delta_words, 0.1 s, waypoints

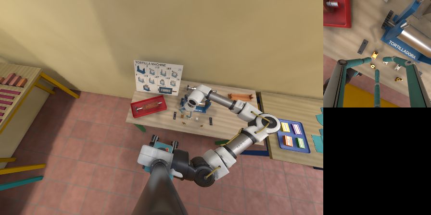R 207 899 295, 0 100 0, 99 0 -16, 42, tips 0 -27 199, 24 13 199, -24 14 200. Base. Camera 1019, 0 93 36, 100 0 0

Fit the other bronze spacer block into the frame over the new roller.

R left 5 down 53 near 2 tipaway 0 close 1t500499500i500500500m501500500 B500500500
